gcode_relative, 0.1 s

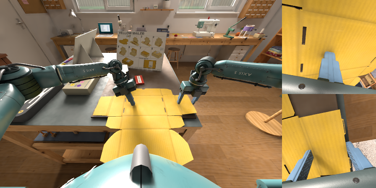R 466 -246 34, 1 5 -100, 1 -100 -5, 69. L 464 45 26, -27 -38 -88, 6 -92 38, 0. Base. Head 0 42. Camera 111 0 408, 75 0 -67, 0 -100 0

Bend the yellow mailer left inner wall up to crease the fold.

T1 G91 G1 X0.0 Y2.3 Z5.0 A0.0 B0.0 C0.0 S66.5
